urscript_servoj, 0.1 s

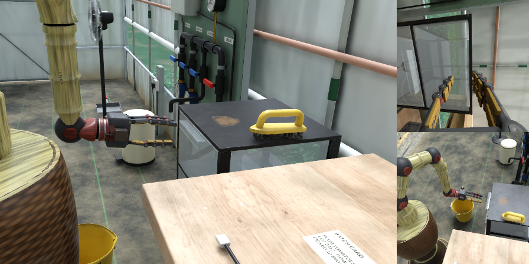R joints -18 32 63 84 63 -81 88, 602 -72 857, 70 -70 -14, 11 -9 99, 52. Torso joints 248. Camera -317 -603 1282, 84 39 -37, 43 -90 4
servoj([-0.3099, 0.5544, 1.0954, 1.4596, 1.0979, -1.4149, 1.5382])
rq_move(155)
set_torso([0.248])

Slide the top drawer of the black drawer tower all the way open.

servoj([-0.2764, 0.5617, 1.0896, 1.4476, 1.0661, -1.4086, 1.5291])
